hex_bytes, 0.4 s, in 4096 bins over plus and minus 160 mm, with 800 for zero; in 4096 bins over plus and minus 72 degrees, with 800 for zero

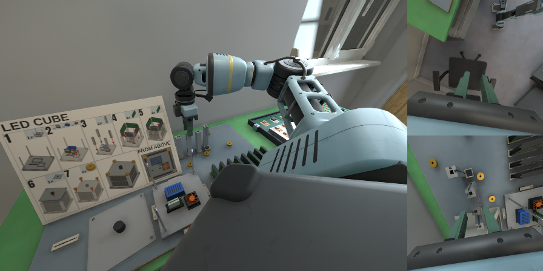R -62 322 444, 0 100 0, 41 -1 -91, 36. L -395 194 -276, 0 100 0, 65 0 -76, 26. Base. Head -55 38. Camera 1277, 0 62 79, 100 0 0

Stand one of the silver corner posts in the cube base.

7F780597E800800800ABA800800800800800800C41800800800800800
